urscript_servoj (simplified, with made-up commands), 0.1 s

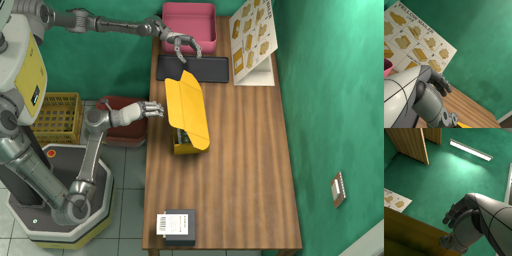R joints 30 30 -73 118 -54 -73 96, 546 11 1023, 78 28 -56, 59 -2 81, 25, tips 15 30 134, 25 72 136, 7 71 135, -11 72 131. L joints 6 42 -6 105 72 -29 53, 664 329 974, 37 -89 -26, -92 -38 0, 45, tips 14 -20 134, 25 -82 135, 7 -81 135, -12 -82 131. Torso joints 784. Base. Camera 668 -899 2418, 1 52 -85, 100 4 4
right: servoj([0.5237, 0.5163, -1.2727, 2.0671, -0.9452, -1.2686, 1.6734])
right: rq_move(193)
right: set_thumb([0.015, 0.030, 0.134])
right: set_index([0.025, 0.072, 0.136])
right: set_middle([0.007, 0.071, 0.135])
right: set_ring([-0.011, 0.072, 0.131])
left: servoj([0.1105, 0.7297, -0.0975, 1.8310, 1.2561, -0.4977, 0.9185])
left: rq_move(144)
left: set_thumb([0.014, -0.020, 0.134])
left: set_index([0.025, -0.082, 0.135])
left: set_middle([0.007, -0.081, 0.135])
left: set_ring([-0.012, -0.082, 0.131])
set_torso([0.784])
set_base([0.000, 0.000, 0.0000])

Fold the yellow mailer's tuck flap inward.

right: servoj([0.5783, 0.4349, -1.3250, 1.9898, -0.9887, -1.3242, 1.5498])
right: rq_move(192)
right: set_thumb([0.015, 0.030, 0.135])
set_base([0.000, 0.000, 0.0002])
